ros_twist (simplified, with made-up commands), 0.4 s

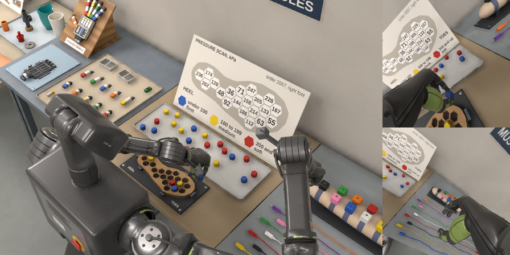R 423 -332 359, -18 3 -98, 98 -2 -18, 38, tips 15 21 124, 24 73 125, 6 73 125, -10 40 66, -21 39 59. L 448 43 68, 0 0 -100, -100 3 0, 7, tips 15 -30 125, 15 -61 126, 7 -44 68, -10 -41 61, -22 -40 55. Base. Camera -285 -708 1373, 48 51 -71, 70 -71 -4

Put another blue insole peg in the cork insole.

right_twist: {linear: {x: 0.000, y: 0.000, z: 0.000}, angular: {x: 0.00, y: 0.00, z: 0.00}}
right_gripper: {position: 0.038}
right_thumb: {thumb_x: 0.000, thumb_y: 0.000, thumb_z: 0.000}
right_index: {index_x: 0.000, index_y: 0.000, index_z: 0.000}
right_middle: {middle_x: 0.000, middle_y: 0.000, middle_z: 0.000}
right_ring: {ring_x: 0.000, ring_y: 0.000, ring_z: 0.000}
right_little: {little_x: 0.000, little_y: 0.000, little_z: 0.000}
left_twist: {linear: {x: -0.141, y: 0.057, z: -0.008}, angular: {x: -0.01, y: -0.01, z: 0.12}}
left_gripper: {position: 0.000}
left_thumb: {thumb_x: 0.000, thumb_y: 0.000, thumb_z: 0.000}
left_index: {index_x: 0.000, index_y: 0.000, index_z: 0.000}
left_middle: {middle_x: 0.000, middle_y: 0.000, middle_z: 0.000}
left_ring: {ring_x: 0.000, ring_y: 0.000, ring_z: 0.000}
left_little: {little_x: 0.000, little_y: 0.000, little_z: 0.000}
cmd_vel: {linear: {x: 0.000, y: 0.000}, angular: {z: 0.000}}
